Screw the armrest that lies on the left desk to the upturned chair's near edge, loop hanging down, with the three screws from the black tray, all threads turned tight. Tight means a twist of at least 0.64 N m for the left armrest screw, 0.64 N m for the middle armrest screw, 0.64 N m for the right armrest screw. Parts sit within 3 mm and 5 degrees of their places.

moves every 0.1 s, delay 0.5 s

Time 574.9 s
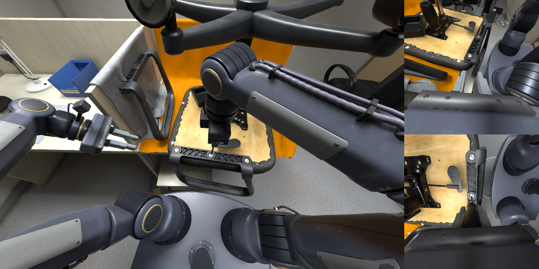C554 R507584311500599510490510401027e560526247 L442593314576565508511500401026e413541235 E509554

R500497500500476498500
R500498501500454496500
R501499501501443495500
R499499500501441494500
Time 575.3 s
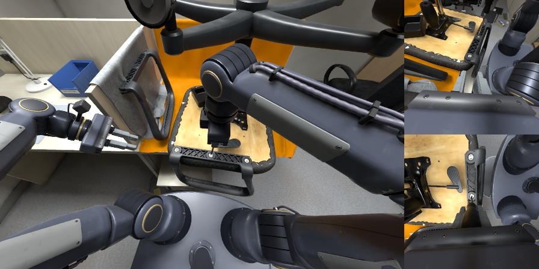C554 R507584311500599511489511401027e561526247 L442593314576565508511500401026e413541234 E509554

R499499499501442494500e499499502
R499499501500442494500
R499500500500442494500
R499500499500442494500
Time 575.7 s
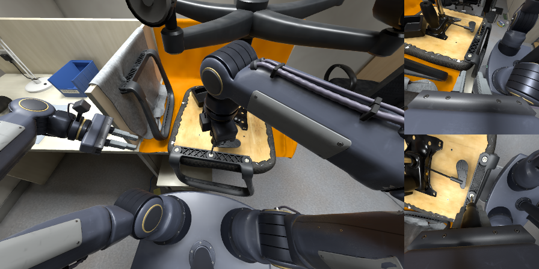C554 R507583311499599511546510412027e562526249 L442593314576565508511500401026e413541234 E509554

R499499497501441494500
R499499498500442494500
R500500498500442494500
R501500498500441494500
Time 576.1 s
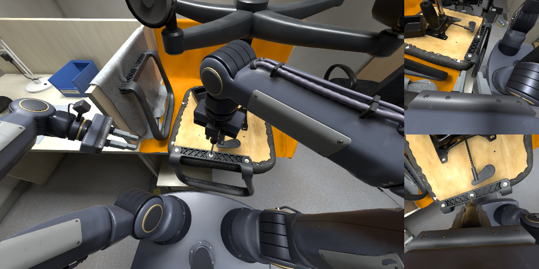C554 R506583312499599511598503479027e562526250 L442594314576565508511500401026e413541234 E509554

R501500498500442494500
R500500498500442493500
R501500497501442493500e500500499
R501500497501441493500
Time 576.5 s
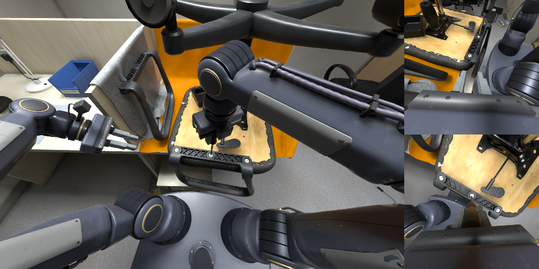C554 R506583311499599511578494563027e564526251 L442594314576565508511500401026e413541234 E509554

R502499497501443494500
R503499499500442494500
R503499500500441494500
R502500499501442493500
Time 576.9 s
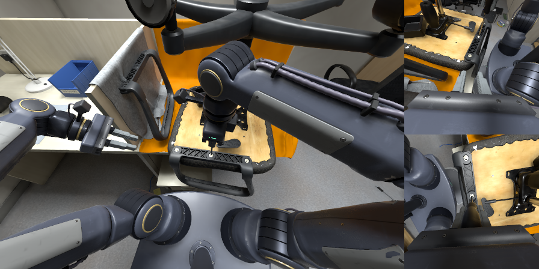C554 R506584310499599511500489599027e565526252 L442594314576565508511500401026e413541234 E509554

R502500499502441493500
R502500500501445494500
R502502501500467497500
R500504501500493499500
